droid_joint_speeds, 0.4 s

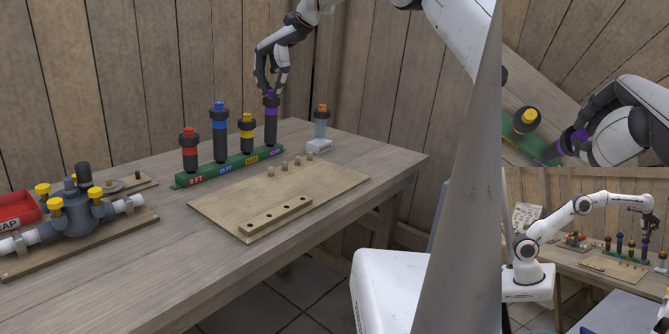R joints -19 52 46 10 61 -63, 800 361 991, 3 1 -100, 57 82 2, 14, tips 21 47 176, 34 82 178, 8 84 177, -14 61 79, -31 59 72. Torso joints 489. Base. Camera -270 280 1218, 90 12 -41, 13 -99 1

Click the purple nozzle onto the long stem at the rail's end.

[0.00, 0.00, 0.05, 0.03, -0.05, -0.01, 1.00, 0.006, 0.036, -0.019, -0.004, -0.021, -0.008, -0.001, -0.018, -0.011, 0.000, 0.000, 0.000, 0.000, 0.000, 0.000, -0.001, 0.000, 0.000, 0.000]
